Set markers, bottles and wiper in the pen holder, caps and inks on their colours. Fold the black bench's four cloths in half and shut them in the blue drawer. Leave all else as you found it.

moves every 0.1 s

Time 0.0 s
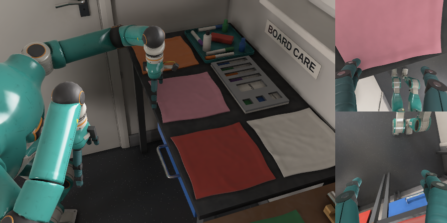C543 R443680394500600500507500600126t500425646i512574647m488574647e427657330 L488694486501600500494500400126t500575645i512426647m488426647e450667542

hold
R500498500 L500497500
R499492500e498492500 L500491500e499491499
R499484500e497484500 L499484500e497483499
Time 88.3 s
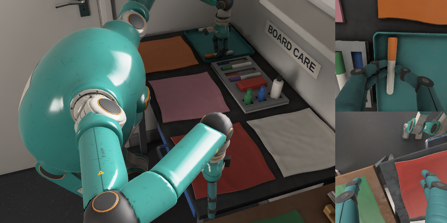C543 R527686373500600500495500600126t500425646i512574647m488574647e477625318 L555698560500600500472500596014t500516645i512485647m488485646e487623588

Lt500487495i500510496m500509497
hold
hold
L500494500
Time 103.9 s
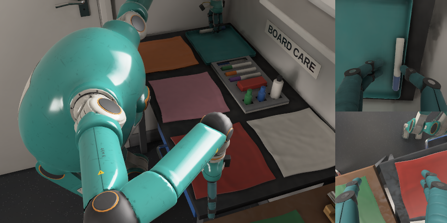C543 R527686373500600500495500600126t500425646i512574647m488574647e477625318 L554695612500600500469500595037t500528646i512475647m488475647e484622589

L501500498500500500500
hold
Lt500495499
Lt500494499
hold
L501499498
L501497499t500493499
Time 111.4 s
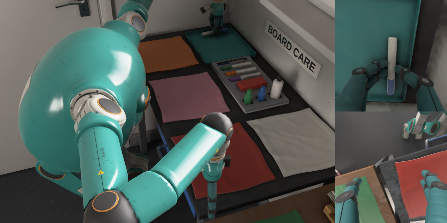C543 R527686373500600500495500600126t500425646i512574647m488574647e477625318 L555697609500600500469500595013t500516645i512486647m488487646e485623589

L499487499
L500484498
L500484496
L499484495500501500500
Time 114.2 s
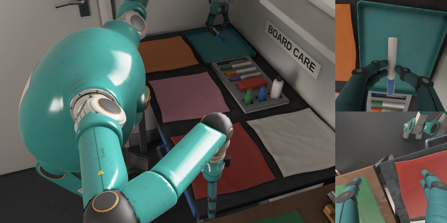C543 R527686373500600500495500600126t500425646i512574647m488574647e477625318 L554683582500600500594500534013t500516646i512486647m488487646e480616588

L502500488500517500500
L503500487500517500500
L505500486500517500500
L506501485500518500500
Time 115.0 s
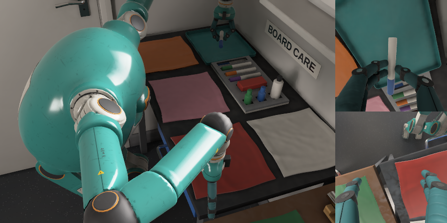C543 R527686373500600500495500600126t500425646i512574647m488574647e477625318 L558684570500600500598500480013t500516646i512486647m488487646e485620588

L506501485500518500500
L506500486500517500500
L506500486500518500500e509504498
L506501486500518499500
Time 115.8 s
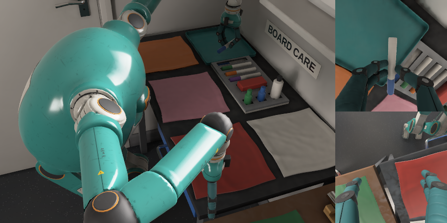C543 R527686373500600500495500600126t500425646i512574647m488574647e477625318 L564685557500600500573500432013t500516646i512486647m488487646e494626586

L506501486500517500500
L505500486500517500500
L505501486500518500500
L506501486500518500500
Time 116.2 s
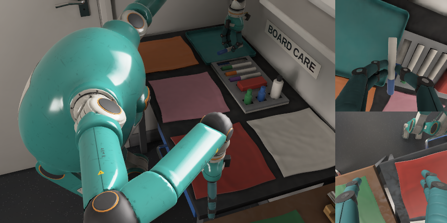C543 R527686373500600500495500600126t500425646i512574647m488574647e477625318 L566685551500600500552500414013t500516646i512486647m488487646e499629585

L505502488500517500500
L504503489500516500500
L504507491500512500500
L503510493500507500500
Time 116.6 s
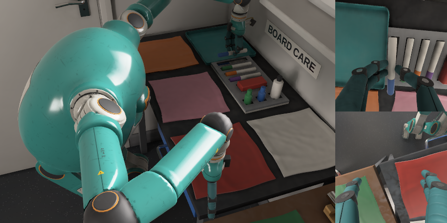C543 R527686373500600500495500600126t500425646i512574647m488574647e477625318 L568687546500600500533500406013t500516646i512486647m488487646e503632583

L501513496500503500500
L500513498
L500511500
L500507500
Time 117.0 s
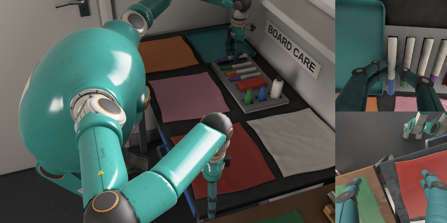C543 R527686373500600500495500600126t500425646i512574647m488574647e477625318 L569692546500600500531500405013t500516646i512486647m488487646e504634583

L500503500
hold
hold
L501502501500501500500
L502505501
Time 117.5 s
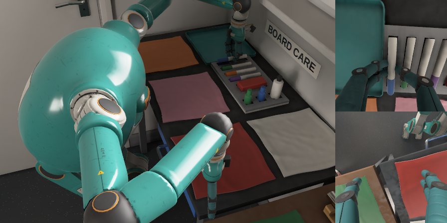C543 R527686373500600500495500600126t500425646i512574647m488574647e477625318 L569693546500600500531500405013t500516646i512486647m488487646e504634583

L501506500
L500505500
L500503500
hold
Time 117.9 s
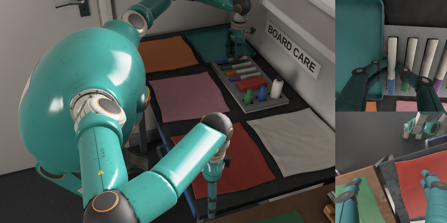C543 R527686373500600500495500600126t500425646i512574647m488574647e477625318 L569695546500600500530500405013t500516646i512486647m488487646e504635583

hold
Lt500493497i500506498m500505498
Lt500501500i500501500m500501500
Lt500502500i500498500m500499500
Lt500502500i500497500m500497500
Lt500503500i500495500m500495500
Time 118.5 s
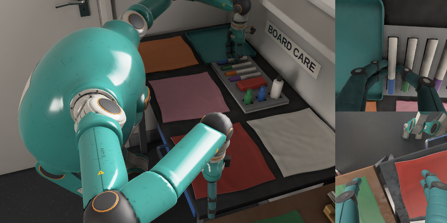C543 R527686373500600500495500600126t500425646i512574647m488574647e477625318 L569695546500600500530500405018t500519646i512485647m488485646e504635583

Lt500504500i500493500m500495500
Li500493500m500496500
Li500494500m500497500
Lt500499500i500494500
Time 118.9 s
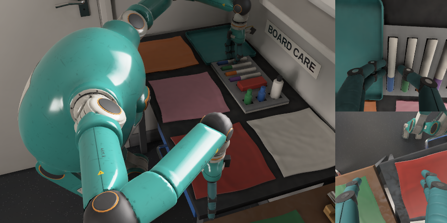C543 R527686373500600500495500600126t500425646i512574647m488574647e477625318 L569695546500600500530500405025t500523646i512480646m488481646e504635583

hold
hold
hold
L500496501i500496501
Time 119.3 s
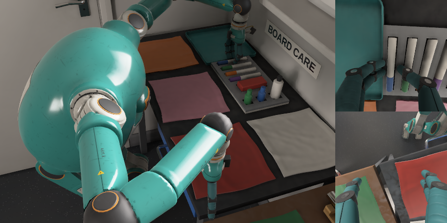C543 R527686373500600500495500600126t500425646i512574647m488574647e477625318 L569695546500600500530501405025t500521646i512479646m488480646e504635583

L500490501t500501500m500497501
L499484499i500500501m500498501
L497481499t500504500i500499500m500497500
L493480498i500501500
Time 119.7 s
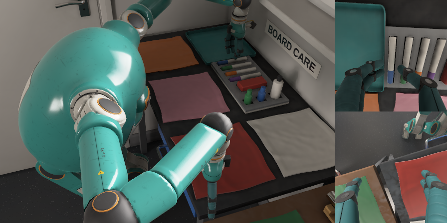C543 R527686373500600500495500600126t500425646i512574647m488574647e477625318 L568688546500600500530500405030t500523646i512476647m488478647e504633583

L487480496t500504500i500499500m500497500
L484481495t500504500i500497500m500496500
L484483495m500496500
L487488496t500503500i500497500
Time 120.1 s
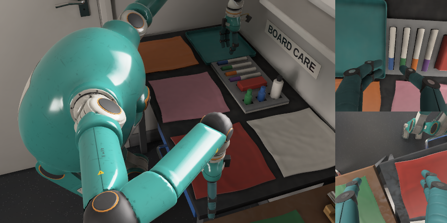C543 R527686373500600500495500600126t500425646i512574647m488574647e477625318 L561680543500600500530500405037t500528646i512474647m488474647e500629585

L491492497i500498500m500498500
L495496498
hold
hold
hold
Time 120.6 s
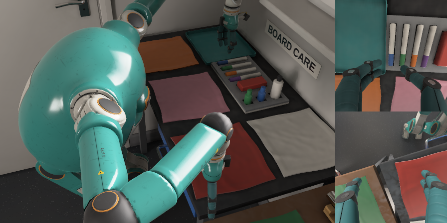C543 R527686373500600500495500600126t500425646i512574647m488574647e477625318 L560678543500600500530500405040t500529646i512472647m488473647e498628585

L499499492500496500500t500501500i500499500m500498500
L497498482500491500500t500503500i500497500m500497500
L496497474500486500500m500497500e512501494
L496496469500483500500t500503500i500497500m500497500
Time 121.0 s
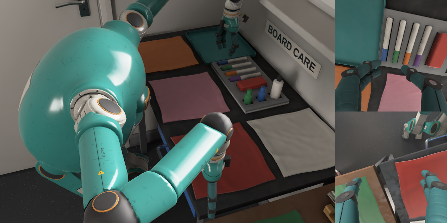C543 R527686373500600500495500600126t500425646i512574647m488574647e477625318 L558677534500600500546500411045t500531646i512470647m488470647e502628584

L495496467500482500500t500503500i500497500m500497500
L495496467500483500500t500503500i500497500m500497500
L495496468500483500500t500503500i500496500m500497500
L495496468500482500500t500503500m500497500
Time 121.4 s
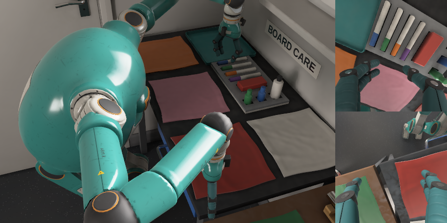C543 R527686373500600500495500600126t500425646i512574647m488574647e477625318 L557675519500600500568500426051t500535646i512467647m488467647e511631579

L495497468500482501500t500503500i500496500m500496500
L496497467500482501500t500503500
L495496467500482500500t500504500i500496500m500496500
L495496467500482500500
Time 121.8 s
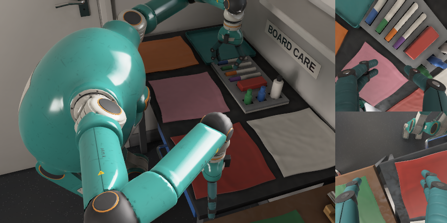C543 R527686373500600500495500600126t500425646i512574647m488574647e477625318 L555674505500600500585500447058t500538646i512463647m488463647e521633571

L495496468500483500500t500504500i500496500m500496500
L495496468500483500500t500504500i500496500m500496500
L495496468500482500500i500496500m500496500
L496497468500482500500t500503500i500496500m500496500e516490476
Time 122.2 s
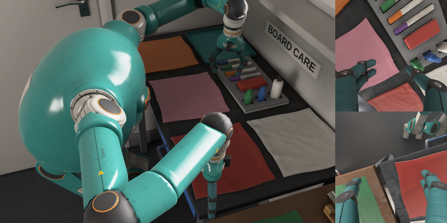C543 R527686373500600500495500600126t500425646i512574647m488574647e477625318 L553672490500600500596500472066t500542646i512459647m488459647e530633561

L496497470500484500500t500503500
L496497473500486500500t500503500i500497500m500497500
L497498480500489500500
L498498486500492500500
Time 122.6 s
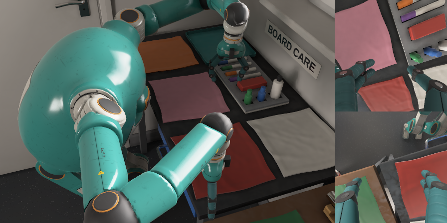C543 R527686373500600500495500600126t500425646i512574647m488574647e477625318 L551671480500600501600500491072t500545646i512456647m488456647e536630551

L499499493
L500500498499499500500
L500500500
hold
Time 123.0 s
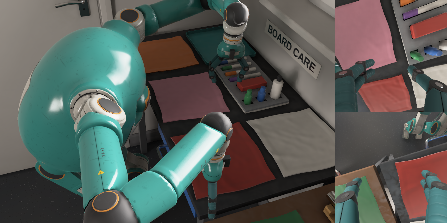C543 R527686373500600500495500600126t500425646i512574647m488574647e477625318 L551671478500600500600500493073t500545646i512456647m488456647e537630550

hold
B496499502
B489497504
B482496507
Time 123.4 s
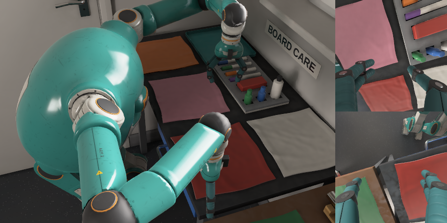C543 R525686374500600500494500600126t500425646i512574647m488574647e476625318 L548671479500600500600500494073t500545646i512456647m488456647e534630550

B474494511
B467492514
B461490516
B455488519
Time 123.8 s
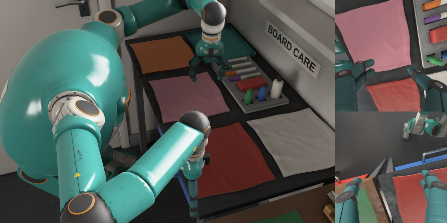C543 R513686375500600500489500599126t500425646i512574647m488574647e468625317 L531671481500600500600500499073t500545646i512456647m488456647e516630551

B449487521
B444485523
B441484525
B437483527
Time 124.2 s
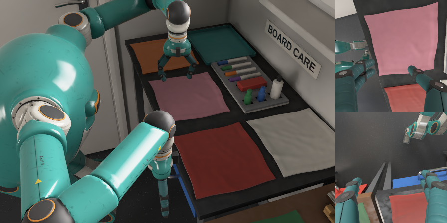C543 R493686375500600500482500598126t500425646i512574647m488574647e453625314 L504671482500600500600500506073t500545646i512456647m488456647e484630551

B435483527
B433483528
B433482528
B433482528
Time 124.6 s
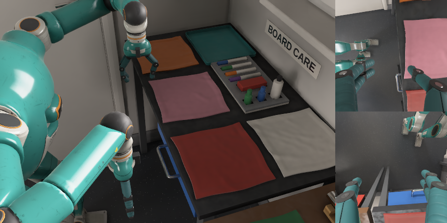C543 R470686373500600500474500596126t500425646i512574647m488574647e435625309 L471671481500600499599500515073t500545646i512456647m488456647e446630548

B434482528
B436483527
B437484526
B441485525
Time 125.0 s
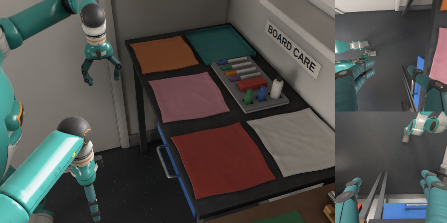C543 R448686370500600500466500594126t500425646i512574647m488574647e418625303 L440671477500600500597500523073t500545646i512456647m488456647e409630542

B445485524
B450487521
B455489518
B461490516
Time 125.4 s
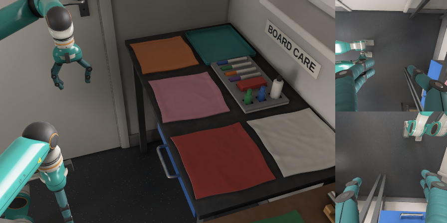C543 R431686366500600500460500592126t500425646i512574647m488574647e405625298 L417671473500600500596500529073t500545646i512456647m488456647e381630536

B467491514
B475494511
B482496508
B489498504
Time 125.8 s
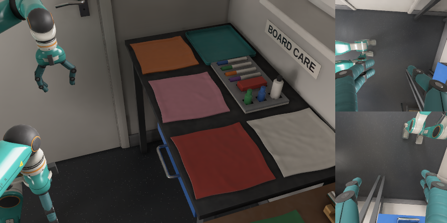C543 R423686364500600500457500590126t500425646i512574647m488574647e399625294 L406671470500600500595500532073t500545646i512456647m488456647e366630531

hold
hold
hold
hold
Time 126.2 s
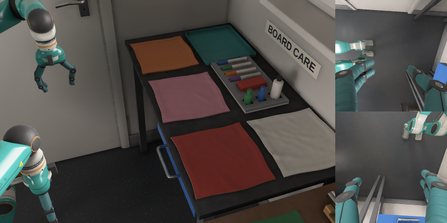C543 R424686364500600500457500590126t500425646i512574647m488574647e398625294 L406671470500600500595500532073t500545646i512456647m488456647e365630531

hold
R504502504499497498500t500501500i500499500m500499500
R510505510498494495500t500506503i500495502m500495502
R514507514497492493500t500504500i500498500m500498500
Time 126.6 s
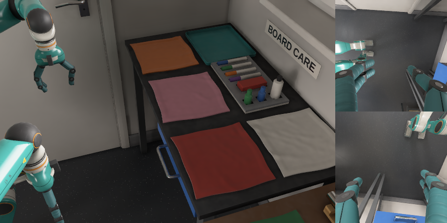C543 R426687367505600498452504587126t500428647i512571647m488571647e401627296 L405671470500600500595500532073t500545646i512456647m488456647e365630531

R516508516497490492500t500508503i500494502m500494502
R517508517497489491500t500499498i500499499m500499499
R516508516496490491500t500501498i500498499m500498499
R516508516496490491500t500500498i500499499m500499499
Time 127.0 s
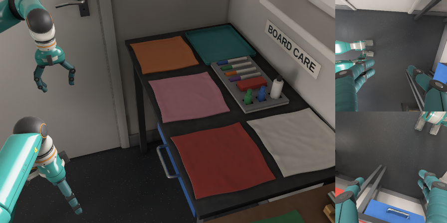C543 R434691374518598494440516578120t500431646i512568647m488568647e410634303 L405671470500600500595500532073t500545646i512456647m488456647e365630531

R517509517497489491500t500503499i500497499m500497499
R517509517497489491500t500504500i500496500m500496500
R516509517496489491500t500504500
R516508517496489491500t500503500i500496500m500496500
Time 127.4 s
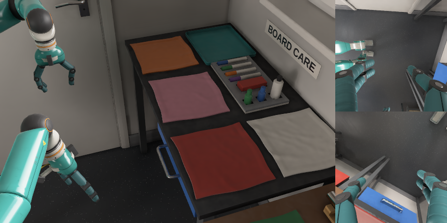C543 R441695382532594493430529566112t500435646i512564647m488564647e417640311 L405671470500600500595500532073t500545646i512456647m488456647e365630531

R516508516497490491500t500506500i500492500m500492500
R516508516497490491500t500508500i500496500m500496500
R516509517497489491500t500506500i500496500m500496500
R517509517497489491500t500506500i500496500m500496500
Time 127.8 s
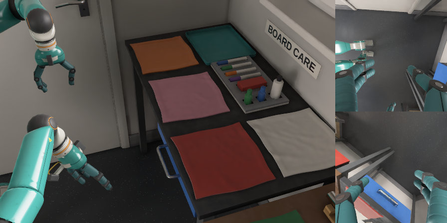C543 R449698389545589494425541552099t500443646i512559647m488559647e421645317 L405671470500600500595500532073t500545646i512456647m488456647e365630531

R517509517497489491500t500507500i500492500m500492500
R516509516497490491500t500501500i500496500m500496500
R516509515497490491500t500508501i500491501m500491501
R516509516496489492500t500501500i500496500m500496500
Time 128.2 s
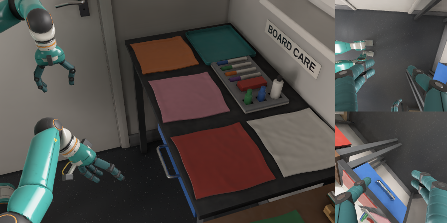C543 R457702396557582498424554537085t500449646i512551647m488551647e424650323 L405671470500600500595500532073t500545646i512456647m488456647e365630531

R516509516496489492500t500504500
R517509516497489491500t500505499i500497499m500497499
R517509516497489491500i500497499m500497499
R516509516497490491500t500507500i500496500m500496500e504503510
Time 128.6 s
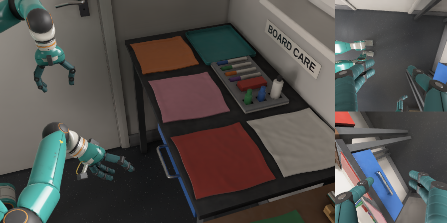C543 R464706404567574504427565521076t500454645i512547646m488547646e425653327 L405671470500600500595500532073t500545646i512456647m488456647e365630531

R516509516497490491500i500495500m500495500e503504509
R516508516497490491500t500506500i500495500m500495500
R516510516497489492500t500504500i500495500m500495500
R517509516497489491500t500504500i500495500m500495500
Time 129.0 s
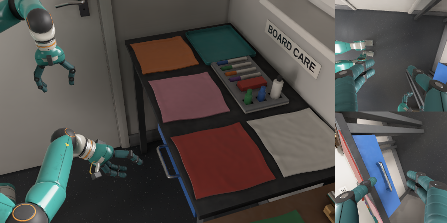C543 R472710411575565511434575506065t500460646i512541647m488541647e426656331 L405671470500600500595500532073t500545646i512456647m488456647e365630531

R517509516496489491500t500504500i500495500m500495500
R517509516496489491500t500505500i500495500m500495500
R516508515497490492500t500505500i500495500m500495500
R515508513498491493500t500505500i500495500m500495500
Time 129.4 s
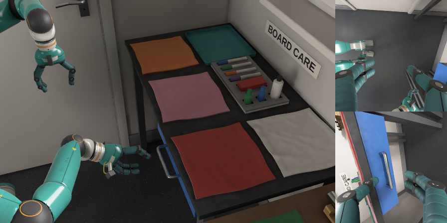C543 R480713418581556520445583492054t500465646i512536647m488536647e427659335 L405671470500600500595500532073t500545646i512456647m488456647e365630531

R513508513498491493500t500505500i500495500m500495500
R510506509498493494500i500495500m500495500
R507504506498495496500t500505499
R504502504t500511497i500492498m500492498
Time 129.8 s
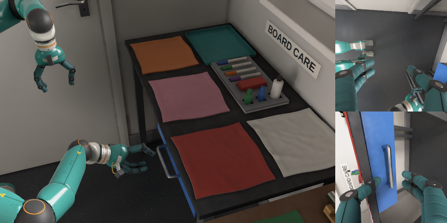C543 R484716422582550526452586484044t500470645i512531647m488531647e427661337 L405671470500600500595500532073t500545646i512456647m488456647e365630531

Rt500500499i500498500m500498500
Rt500497500
Rt500494502i500502501m500502501
Rt500498501
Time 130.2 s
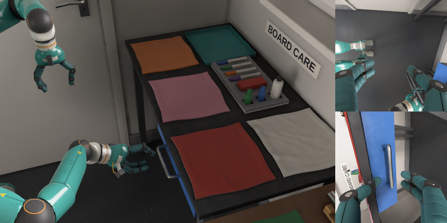C543 R484716422582550526452586485043t500469645i512529647m488529647e427662337 L405671470500600500595500532073t500545646i512456647m488456647e365630531

R503502501
R507504502i500499500m500499500
R510506503t500501500
R512507504
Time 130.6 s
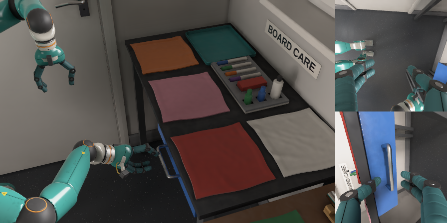C543 R487718423582550526452586485042t500470645i512529647m488529647e427662339 L405671470500600500595500532073t500545646i512456647m488456647e365630531

R512507504t500504499i500497499m500497499
R513507504t500502500i500498500m500498500
R513507504t500505499i500496499m500496499
R512507504t500501500i500499500m500499500
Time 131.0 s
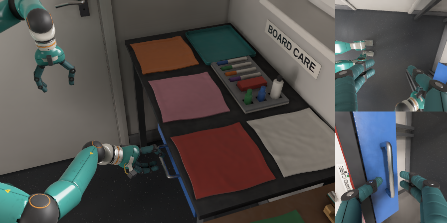C543 R493721425582550526452586484035t500473645i512526646m488526646e427664342 L405671470500600500595500532073t500545646i512456647m488456647e365630531

R511507503t500503500i500498500m500498500
R510506503t500499501i500501501m500501501
R508505502i500500501m500500501
R505503501
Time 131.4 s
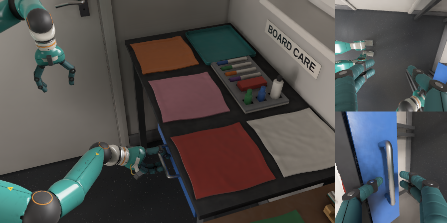C543 R497723426582550526452586485036t500473646i512526647m488526647e427666345 L405671470500600500595500532073t500545646i512456647m488456647e365630531

R502502501
hold
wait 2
Rt500506500i500494500m500494500
hold
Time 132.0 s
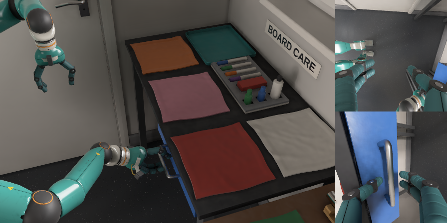C543 R497723427582550526452586485034t500474646i512525647m488525647e427666346 L405671470500600500595500532073t500545646i512456647m488456647e365630531

Ri500494500m500494500
Rt500506500i500494500m500494500
Rt500505500i500494500m500494500
Rt500505500i500494500m500494500
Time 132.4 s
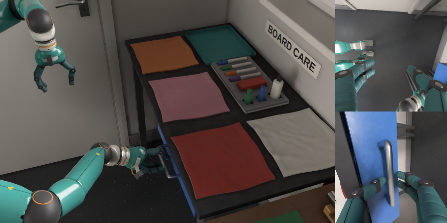C543 R497723427582550526452586485019t500481646i512517647m488517647e427666346 L405671470500600500595500532073t500545646i512456647m488456647e365630531

Rt500506500i500494500m500494500
Rt500505500i500494500m500494500
Rt500505500i500494500m500494500
Rt500506500i500494500m500494500
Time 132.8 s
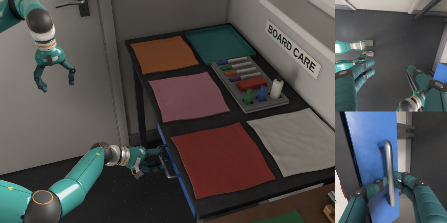C543 R497723427582550526452586485006t500487646i512511647m488511647e427666346 L405671470500600500595500532073t500545646i512456647m488456647e365630531

Rt500505500i500494500m500494500
Rt500501499i500498499m500498499
R500500500t500508495i500493496m500493496
Rt500517491i500488493m500487493
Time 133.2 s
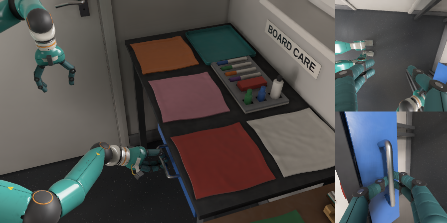C543 R497724427582550526452586485000t500490645i512506647m488507647e427666346 L405671470500600500595500532073t500545646i512456647m488456647e365630531

Rt500522487i500484491m500483491
Rt500519489m500485492
Rt500516491i500487493m500486493
R498499500i500487494
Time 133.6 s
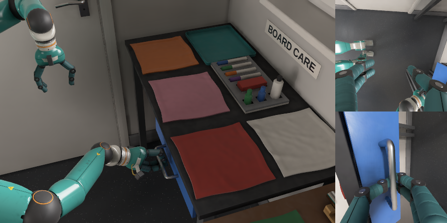C543 R498724427582550526452586484000t500497642i512503644m488503644e427666346 L405671470500600500595500532073t500545646i512456647m488456647e365630531

R494499498
R488499497
R484498495
R482498494
